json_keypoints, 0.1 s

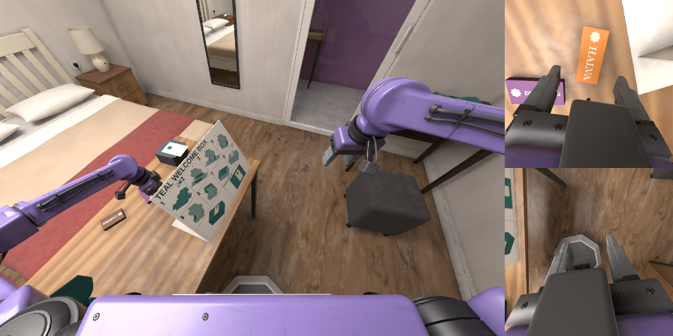R 436 -240 353, 22 0 -97, -1 -100 0, 50. L 496 389 79, 13 -17 -98, -78 -62 0, 79. Base. Head 0 52. Camera 125 0 716, 62 0 -79, 0 -100 0
{"right": {"points": [409.6, -239.9, 470.0, 436.7, -205.1, 353.1, 436.2, -274.7, 352.9]}, "left": {"points": [480.3, 408.7, 196.4, 457.6, 358.1, 79.1, 534.8, 419.7, 79.2]}, "base": [0.0, 0.0, 0.000], "head": [-0.001, 0.907]}

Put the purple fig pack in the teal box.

{"right": {"points": [409.7, -239.9, 469.9, 436.8, -205.1, 353.0, 436.3, -274.7, 352.9]}, "left": {"points": [488.7, 395.5, 155.3, 466.4, 344.7, 38.0, 543.0, 406.9, 38.0]}, "base": [-0.2, 0.0, -0.001], "head": [0.001, 0.907]}
